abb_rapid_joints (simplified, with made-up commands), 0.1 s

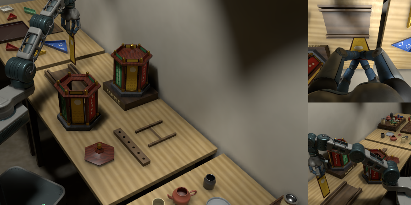R joints 6 -10 44 31 1 104 -13, 703 14 295, 0 0 -100, 96 27 0, 5, tips 0 -12 156, 12 0 157, 0 12 157, -12 0 156. Torso joints 577. Base. Camera -892 -1194 1269, 74 29 -60, 42 -90 8
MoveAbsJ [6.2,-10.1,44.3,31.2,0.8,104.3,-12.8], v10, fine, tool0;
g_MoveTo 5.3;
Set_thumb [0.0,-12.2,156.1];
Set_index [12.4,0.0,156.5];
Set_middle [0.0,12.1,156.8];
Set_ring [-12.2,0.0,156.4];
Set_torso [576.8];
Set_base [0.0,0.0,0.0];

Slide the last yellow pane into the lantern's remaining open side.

MoveAbsJ [10.5,-13.4,37.1,38.2,0.6,104.6,-19.1], v300, fine, tool0;
g_MoveTo 0.0;
Set_thumb [0.0,9.6,142.2];
Set_index [-20.4,0.0,132.3];
Set_middle [0.0,-20.7,131.7];
Set_ring [20.5,0.0,132.4];
